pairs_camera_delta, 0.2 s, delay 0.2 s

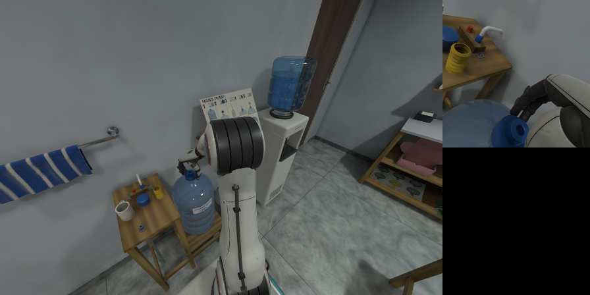R -181 158 878, 1 80 60, -88 -28 39, 76, tips 21 18 176, 34 115 178, 9 115 178, -14 57 94, -30 56 84. Base. Camera 698, 0 -80 -60

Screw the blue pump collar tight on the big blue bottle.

position x=+0 y=+0 z=+1 rotation rx=-0.4 ry=-23.7 rz=-17.4 grip=-13 thumb thumb_x=+1 thumb_y=+8 thumb_z=+0 index index_x=+0 index_y=-7 index_z=+0 middle middle_x=+0 middle_y=-7 middle_z=+0 ring ring_x=+0 ring_y=-1 ring_z=-1 little little_x=+0 little_y=+0 little_z=+0 | base forward=+0 left=+0 turn_left=+0.0
